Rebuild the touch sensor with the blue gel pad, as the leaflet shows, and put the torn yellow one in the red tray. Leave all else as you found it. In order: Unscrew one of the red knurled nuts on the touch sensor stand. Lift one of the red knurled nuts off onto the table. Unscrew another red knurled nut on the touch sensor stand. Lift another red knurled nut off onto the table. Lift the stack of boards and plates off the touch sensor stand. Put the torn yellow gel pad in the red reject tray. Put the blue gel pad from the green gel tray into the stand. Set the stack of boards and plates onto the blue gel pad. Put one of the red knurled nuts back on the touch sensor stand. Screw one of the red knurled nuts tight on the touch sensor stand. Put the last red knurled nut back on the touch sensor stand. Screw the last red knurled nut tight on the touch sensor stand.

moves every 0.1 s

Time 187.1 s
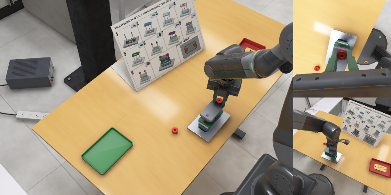C554 R572747427500600500589500455023e589617372

R500500500500558500500
R500500500500558500500
R501500500500558499500
R501500500500558499500
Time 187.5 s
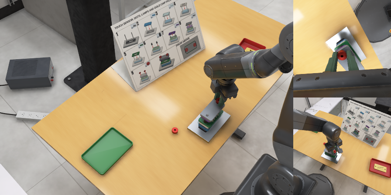C554 R572747427500600500521500402023e589617372

R500500499500558500500
R500500499500558500500
R501500499500558500500
R501500499500558500500
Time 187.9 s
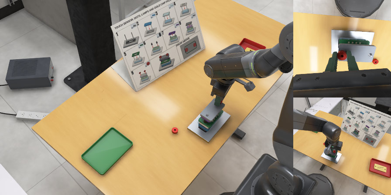C554 R572748427500600500437500422023e590617372

R501500499500558499500
R500500499500558499500
R500500499500558500500
R500500499500558500500
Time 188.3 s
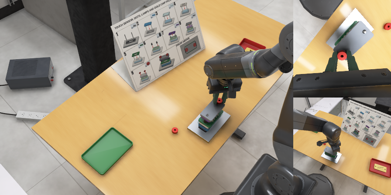C554 R572748427500600500400500501023e589617372

R500500499500559500500
R500500499500559500500
R500500499500558500500
R500500499500558500500
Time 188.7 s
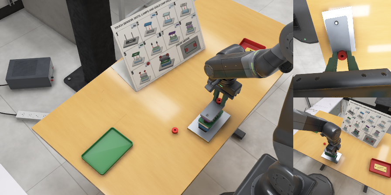C554 R572748427500600500430500571023e590617372

R500500499500558500500
R499500499500558500500
R499500499500558500500
R499500499500558500500
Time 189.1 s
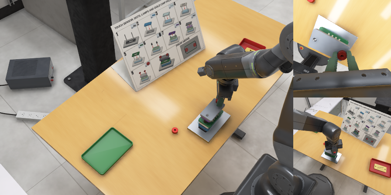C554 R572748427500600500523500597023e590617372

R499500499500545500500
R499500499500521500500
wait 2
R500500499500500500500
hold
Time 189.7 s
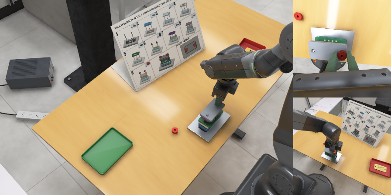C554 R572748427500600500551500586023e590617372

hold
hold
R500500499500500500510
hold
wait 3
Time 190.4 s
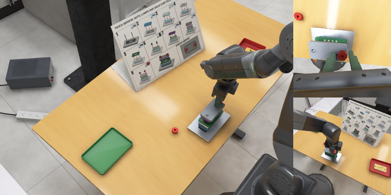C554 R572748427500600500551500586033e590617372

hold
R500499500500498500500
R500499500500479500500
R500500500500456500500
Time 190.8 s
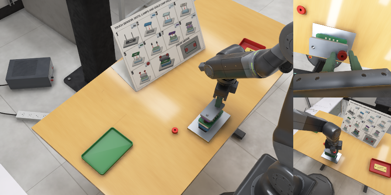C554 R572748427500600500530500595033e590617372

R500500499500445500500
R500499499500442500500
R500499499500442500500
R500500500500442501500
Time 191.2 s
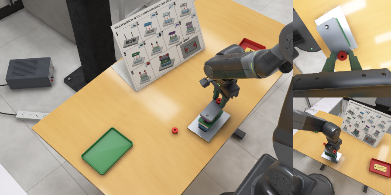C554 R572748427500600500445500583033e589617372

R500500500500442501500
R500499499500442500500
R500499499500442500500
R501500499500442500500
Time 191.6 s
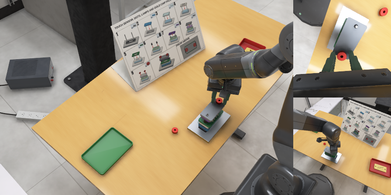C554 R572748427500600500400500509033e589617372

R501500500500442500500
R500499499500442500500
R500499499500442500500
R500499499500442500500
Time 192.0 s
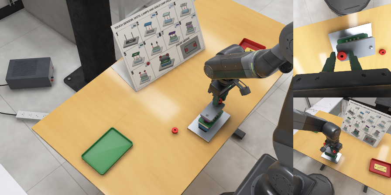C554 R572748427500600500431500428033e589617372

R500500500500442500500
R500500500500442500500
R501499499500442500500
R501499499500442500500
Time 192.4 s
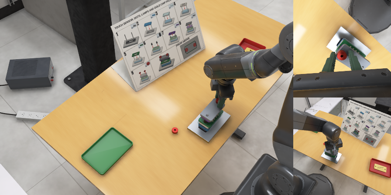C554 R572747427500600500513500401033e589617372

R500500499500442500500
R500500500500442500500
R500499500500442501500
R500499499500442501500
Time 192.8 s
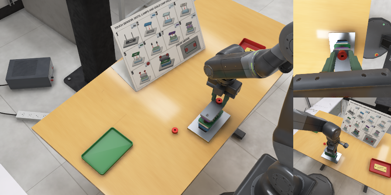C554 R572747427500600500586500448033e589617372

R500499499500442500500
R500500499500443500500
R501500500500462500500
R501499500500486500500
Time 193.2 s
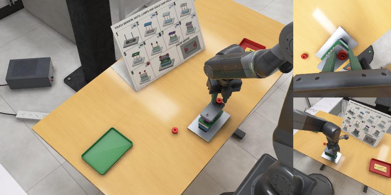C554 R572748427500600500599500513033e589617372

hold
R500500499
R500500499500500500488
hold
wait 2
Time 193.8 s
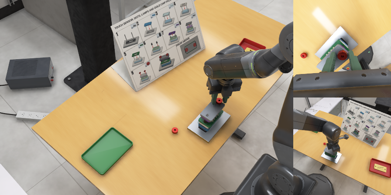C554 R572747427500600500599500514031e589617372

hold
hold
R500500499500502500500
R500500499501520500496
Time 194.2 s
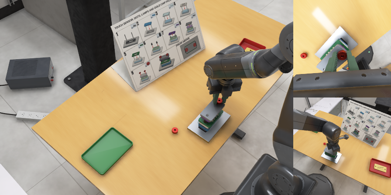C554 R572747427500600500599500513023e589617372

R500500499501543500500
R500500499500555500500
R500500499500558501500
R500500499500558500500
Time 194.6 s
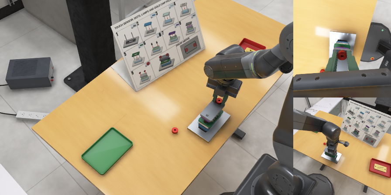C554 R572748427500600500587500450023e590617372

R500500499500558500500
R500500499500559500500
R500500499500559500500
R500500499500558500500
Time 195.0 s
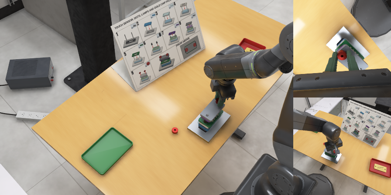C554 R572748427500600500503500400023e589617372

R500500499500558500500
R500500499500558500500
R500500499500558500500
R500500499500558500500
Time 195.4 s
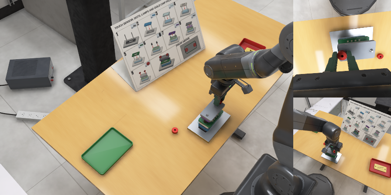C554 R572748427500600500424500435023e589617372

R500500499500558500500
R500500498500558500500
R500500498500558500500
R500500499500558500500
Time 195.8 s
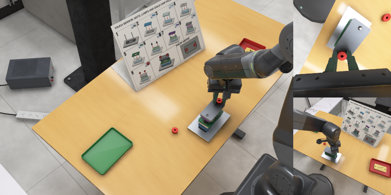C554 R572748427500600500402500519023e589617372

R500500499500558500500
R500500499500558500500
R500500499500558500500
R500500499500559500500
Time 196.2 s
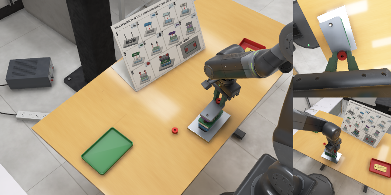C554 R572748427500600500443500582023e589617372

R500500499500559500500
R500500499500558500500
R500500499500556500500
R500500499500538500500
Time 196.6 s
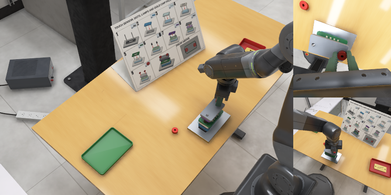C554 R572748427500600500539500592023e589617372

R500500499500515500500
hold
hold
R500500499500499500510
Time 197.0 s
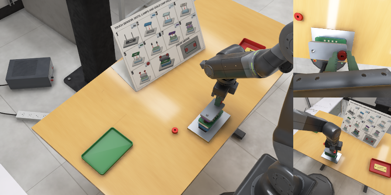C554 R572748427499600500551500586023e589617372

R500500499500500500509
hold
hold
hold
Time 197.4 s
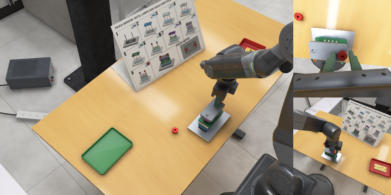C554 R572748427499600500551501586032e589617372

hold
R501499499500498500500
R500499499500480500500
R500500499501458500500
